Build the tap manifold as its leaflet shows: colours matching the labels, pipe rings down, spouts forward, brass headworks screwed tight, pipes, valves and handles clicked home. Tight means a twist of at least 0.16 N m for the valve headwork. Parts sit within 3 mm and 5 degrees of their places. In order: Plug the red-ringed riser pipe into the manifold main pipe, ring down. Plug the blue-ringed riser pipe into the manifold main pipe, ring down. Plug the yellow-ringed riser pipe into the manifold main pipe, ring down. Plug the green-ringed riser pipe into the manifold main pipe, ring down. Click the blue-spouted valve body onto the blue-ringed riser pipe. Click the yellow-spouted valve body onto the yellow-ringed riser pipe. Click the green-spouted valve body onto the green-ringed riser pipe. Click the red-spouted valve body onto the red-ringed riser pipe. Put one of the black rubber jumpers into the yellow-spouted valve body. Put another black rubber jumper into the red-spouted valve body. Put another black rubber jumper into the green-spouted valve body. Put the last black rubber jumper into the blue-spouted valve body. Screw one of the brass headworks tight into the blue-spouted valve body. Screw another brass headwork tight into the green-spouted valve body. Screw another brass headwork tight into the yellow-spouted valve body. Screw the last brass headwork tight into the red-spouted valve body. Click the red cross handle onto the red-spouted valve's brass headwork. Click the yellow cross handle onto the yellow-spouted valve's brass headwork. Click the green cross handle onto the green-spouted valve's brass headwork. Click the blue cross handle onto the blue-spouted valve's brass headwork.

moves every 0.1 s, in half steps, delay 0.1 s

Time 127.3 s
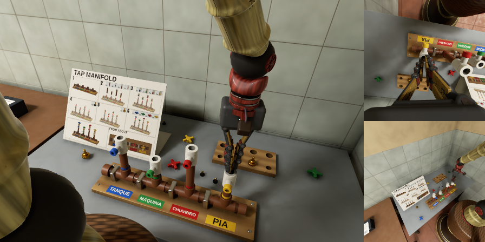C534 R533606360500600500401500512004e480462309

R497510497
R497510497
R499506499
hold
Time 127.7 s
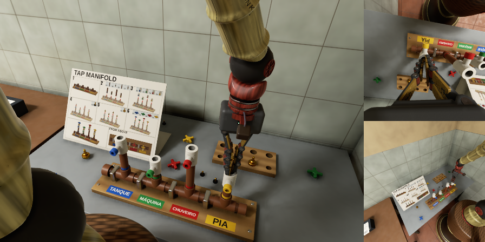C534 R533609360500600500401500512004e481463310

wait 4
R500498497
hold
hold
R499498499
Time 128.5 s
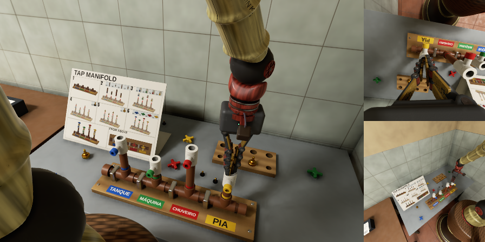C534 R533609360500600500401500512004e482463310

hold
R499498499500500500517
hold
hold
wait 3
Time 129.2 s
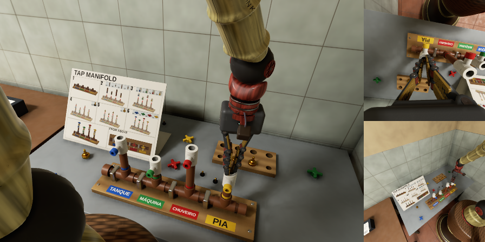C534 R533608360500600500401500512015e482463310

hold
hold
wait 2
R497496497
R497488497
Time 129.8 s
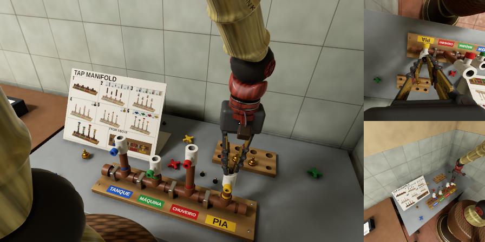C534 R533608360500600500401500512021e482463310

R497474500
R497464506
R495472526500506500500
R495492547500510500500
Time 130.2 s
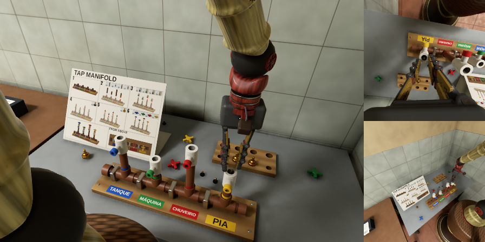C534 R533604361500600500401500512023e480462309

R494526560500514500500
R493558561500516500500
R493580558500520500500
R495586555503520500500
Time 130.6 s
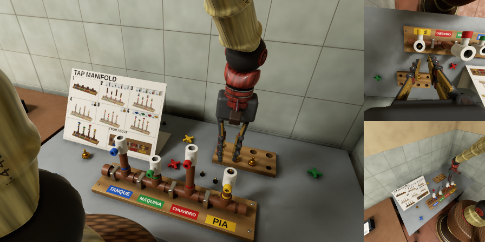C534 R532611374500600499403500523023e486468321

R494590551503520500500
R494590551503520500500
R493586546501518499500
R495578538503512497500
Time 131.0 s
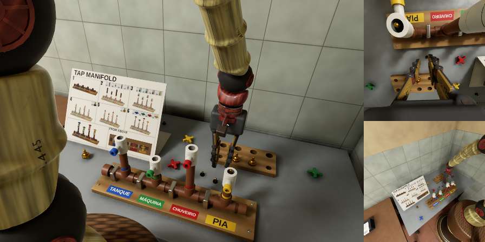C534 R531630385499600499407500537023e494480336

R495562523504506498500
R496544510
R499526501
R499512499501500499500
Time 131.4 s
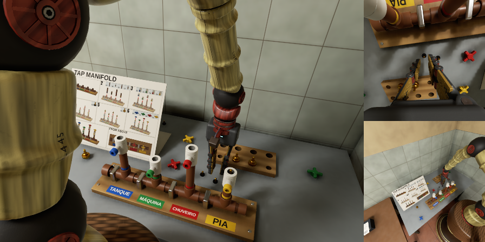C534 R530642390500600500408500540023e497487342

hold
hold
hold
hold
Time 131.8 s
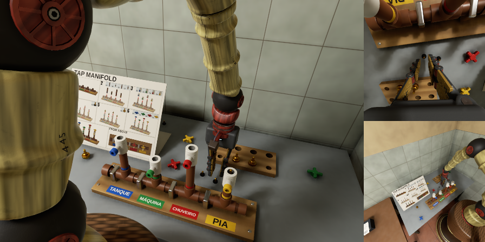C534 R530644390500600500408500540023e497487342

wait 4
R499502499
R500510497
R500522497
R501526499
R499522499
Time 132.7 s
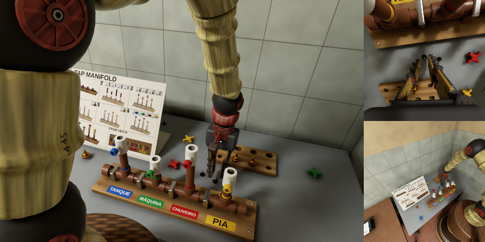C534 R531647390500600500408500540023e498490344

R497514497
hold
hold
hold
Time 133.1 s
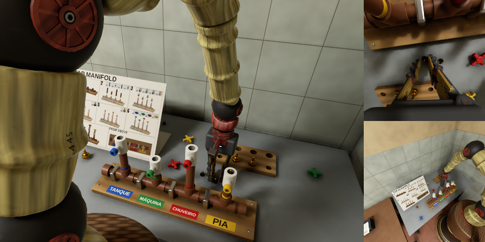C534 R531650390500600500408500540023e499492345

R500496497500500500477
hold
hold
hold
